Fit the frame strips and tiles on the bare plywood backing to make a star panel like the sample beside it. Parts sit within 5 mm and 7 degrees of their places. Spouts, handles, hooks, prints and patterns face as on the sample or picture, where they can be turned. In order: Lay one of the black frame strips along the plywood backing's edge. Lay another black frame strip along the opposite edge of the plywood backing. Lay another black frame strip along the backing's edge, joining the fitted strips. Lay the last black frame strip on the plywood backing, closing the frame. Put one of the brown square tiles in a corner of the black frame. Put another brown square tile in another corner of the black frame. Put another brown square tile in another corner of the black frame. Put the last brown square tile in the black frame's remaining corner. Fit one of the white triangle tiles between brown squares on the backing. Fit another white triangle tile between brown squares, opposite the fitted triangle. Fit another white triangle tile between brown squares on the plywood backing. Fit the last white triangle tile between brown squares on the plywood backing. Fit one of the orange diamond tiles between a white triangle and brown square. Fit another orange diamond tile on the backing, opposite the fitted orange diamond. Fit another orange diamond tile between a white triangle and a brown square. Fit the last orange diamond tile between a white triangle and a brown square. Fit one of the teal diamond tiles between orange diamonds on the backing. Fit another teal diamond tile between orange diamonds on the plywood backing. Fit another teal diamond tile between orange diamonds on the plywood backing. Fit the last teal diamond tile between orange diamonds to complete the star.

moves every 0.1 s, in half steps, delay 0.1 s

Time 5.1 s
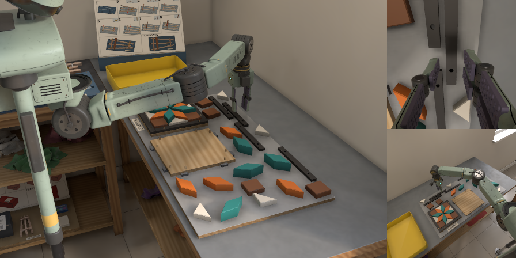C529 R540700651500600500593500536034e494643573

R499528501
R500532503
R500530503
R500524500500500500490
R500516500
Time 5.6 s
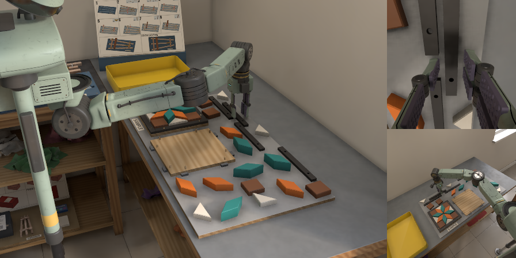C529 R539708652500600500593500536034e495646573

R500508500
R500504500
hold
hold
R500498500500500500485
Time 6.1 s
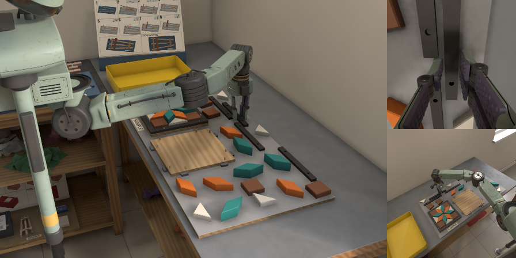C529 R539710652500600500593500536024e495647573

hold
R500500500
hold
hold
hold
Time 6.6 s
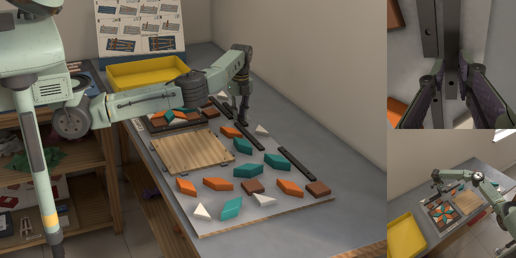C529 R539709652500600500593500536019e495647573

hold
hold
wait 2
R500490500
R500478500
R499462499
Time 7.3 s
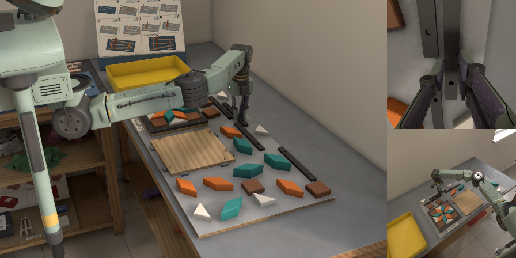C529 R539709652500600500593500536019e495647573

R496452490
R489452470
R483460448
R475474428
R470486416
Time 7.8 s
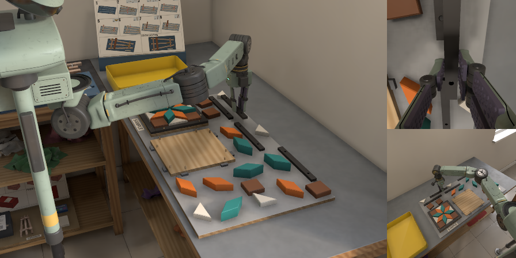C529 R537698645501600500593499536019e495640565

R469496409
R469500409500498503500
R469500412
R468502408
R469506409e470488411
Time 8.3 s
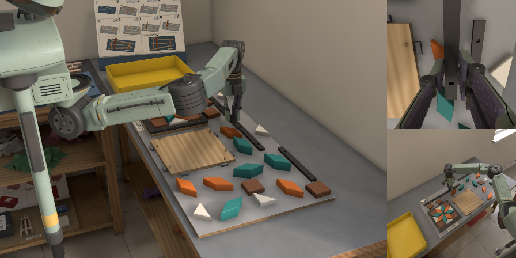C529 R529696622501600501593499537019e492637539

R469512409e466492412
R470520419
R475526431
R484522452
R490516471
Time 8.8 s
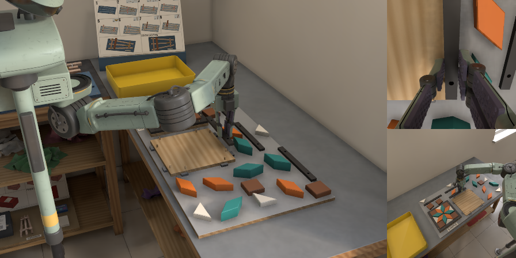C529 R521700599500600500593499537019e484636517

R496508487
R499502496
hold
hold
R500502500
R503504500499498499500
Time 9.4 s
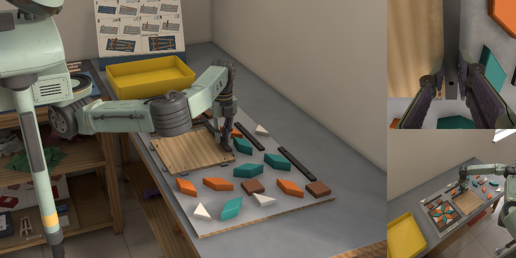C529 R520702596500600500593500537019e483637513

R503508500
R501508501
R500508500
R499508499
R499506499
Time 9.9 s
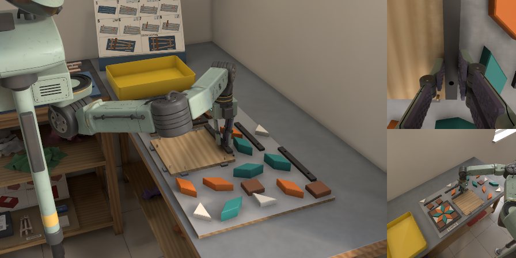C529 R520704596501600500593500537019e483638514

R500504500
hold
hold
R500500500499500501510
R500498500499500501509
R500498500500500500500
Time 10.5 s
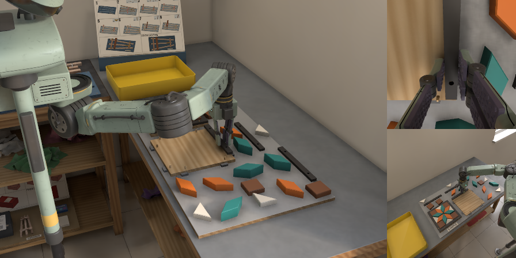C529 R520704596500600499593500537019e483638514

hold
hold
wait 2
R500494500
R499488501
R497486508
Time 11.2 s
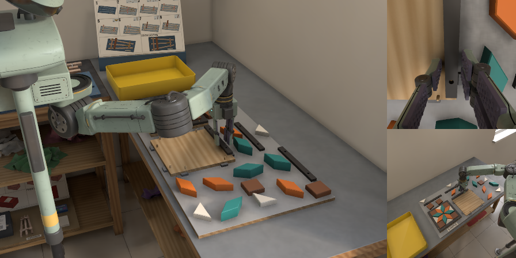C529 R520704596500600499593500537028e483638514

R494488517500500500480
R490492525
R489496529
R490498528
R490500525
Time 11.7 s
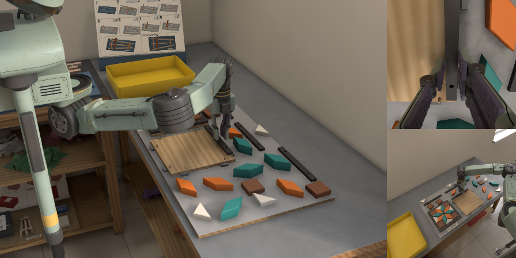C529 R518701600500600499593500537014e484636517

R492502518
R495506513
R500510506
R499516501
R500516500
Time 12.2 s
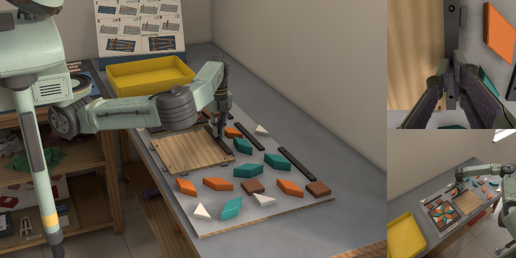C529 R517703605500600499593500537005e486637520

R500516500
R500516500
R500516500
R500516500
R500522500
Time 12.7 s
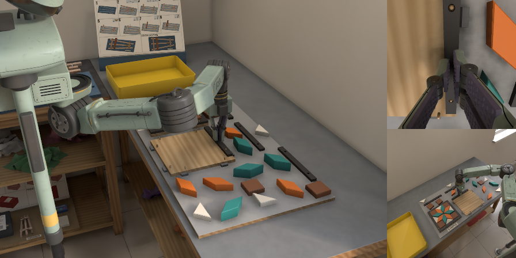C529 R517706605500600500593500537005e486638520

hold
R500520500
R500506500
R500494500
R500490500
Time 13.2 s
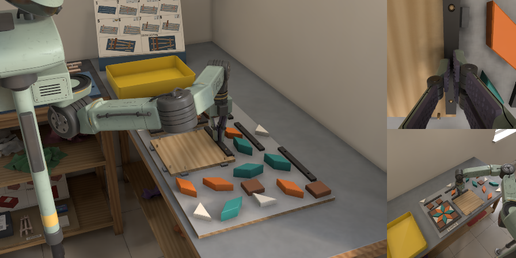C529 R517706605500600500593500537005e486638520

hold
hold
hold
R500494500500500500521
R503484500
R513476505
